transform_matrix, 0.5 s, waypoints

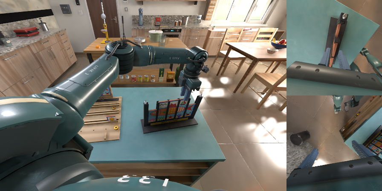R 320 -240 418, 0 0 -100, 0 100 0, 110. L 585 123 206, 1 0 -100, -70 -71 -1, 27. Base. Head 34 40. Camera 100 48 584, 63 43 -64, 56 -83 0
right matrix: -1.000 0.000 0.000 0.320 0.000 1.000 -0.001 -0.240 0.000 -0.001 -1.000 0.418; gripper: 0.110
left matrix: 0.710 -0.704 0.006 0.585 -0.704 -0.710 0.004 0.123 0.001 -0.007 -1.000 0.206; gripper: 0.027
base: 0.000 0.000 0.000
head: 0.599 0.700

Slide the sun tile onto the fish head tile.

right matrix: -1.000 0.000 0.000 0.320 0.000 1.000 0.000 -0.240 0.000 0.000 -1.000 0.418
left matrix: 0.693 -0.721 0.004 0.515 -0.721 -0.693 0.000 0.221 0.003 -0.003 -1.000 0.255
head: 0.598 0.700
